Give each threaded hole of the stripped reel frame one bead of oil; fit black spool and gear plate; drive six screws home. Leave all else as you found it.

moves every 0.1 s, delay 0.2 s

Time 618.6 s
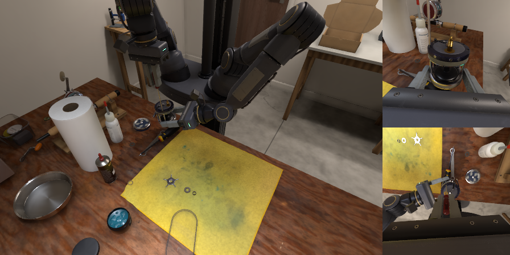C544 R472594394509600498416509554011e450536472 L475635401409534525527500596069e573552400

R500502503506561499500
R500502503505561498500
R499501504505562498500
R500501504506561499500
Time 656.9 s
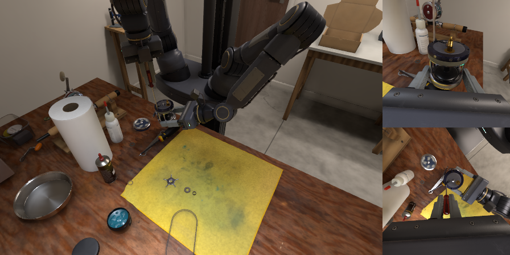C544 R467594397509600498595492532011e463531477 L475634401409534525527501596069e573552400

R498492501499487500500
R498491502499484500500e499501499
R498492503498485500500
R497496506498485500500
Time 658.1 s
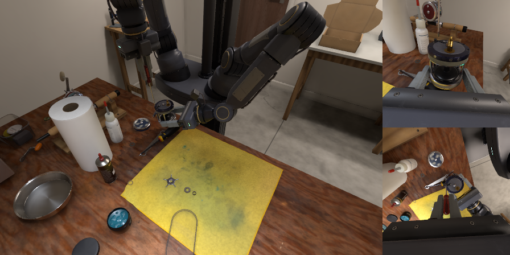C544 R465591399509600497578494562011e460530480 L475635401409534525527501596069e573552400

R501504502
R500502502
hold
hold
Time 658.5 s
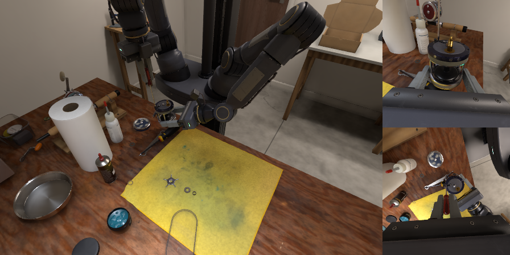C544 R465593399509600497578494562011e460531479 L475635401409534525527501596069e573552400

hold
R500501501
R501503501
R501505501
R501505502500501499500
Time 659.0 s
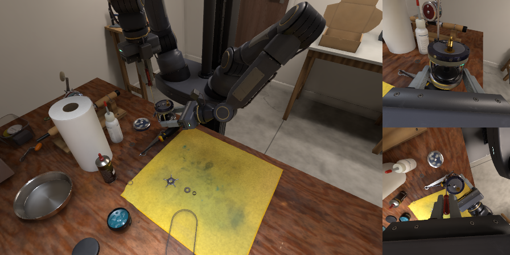C544 R465594399509600497578494562011e460531479 L475635401409534525527501596069e573552400

R500503502501511499500
R500502502502523499500
R501501502503528499500
R501501503503529499500
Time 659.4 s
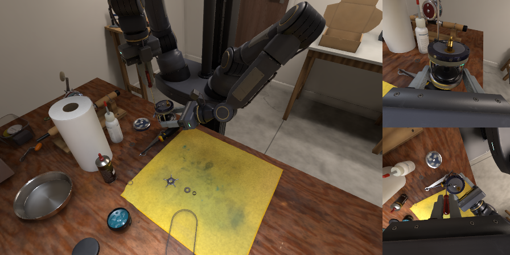C544 R465595399510599497585493553011e460531479 L475635401410535525527500596069e573552400

R501501503503530499500
R501501502503530499500
R501501502503529499500
R501501502503527499500e511502498
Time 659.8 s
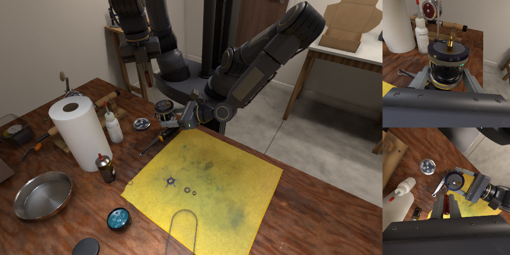C544 R466595399510599497599491512011e463530480 L475635401410535525527500596069e573552400

R500498502502518500500
R500495502
hold
R499497502
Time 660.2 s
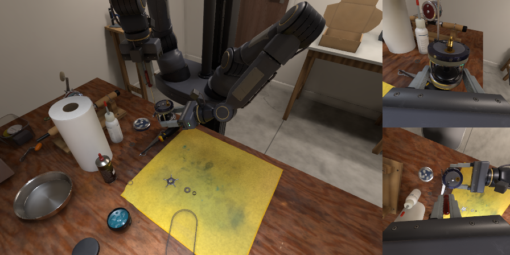C544 R466595399509600497598490481011e466531479 L475634401409534525527501596069e573552400

hold
hold
R499495502498479500500
R497492502496457500500
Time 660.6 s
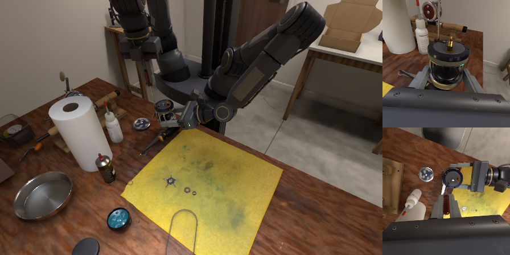C544 R466594399509600497598490480011e466531479 L475634401409534525527501596069e573552400

R496491504495449501500
R498492507494449501500
R502494515494448501500
R504498522495448502500
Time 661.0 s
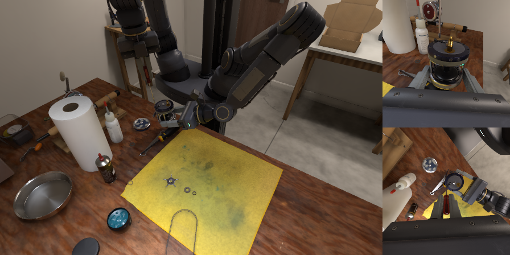C544 R465591400510599498592492539011e462530480 L475635401409534525527501596069e573552400

R504502521495447502500e490494516
R503504514495452501500
R502503507497470500500
R500501504499489500500
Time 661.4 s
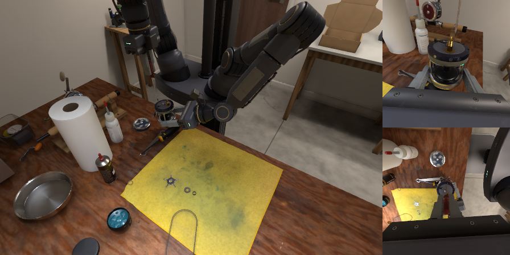C544 R466591407510599498539498592011e456528487 L475634402409534525527501596069e573552400

R500499502500498500500
hold
hold
R500501502
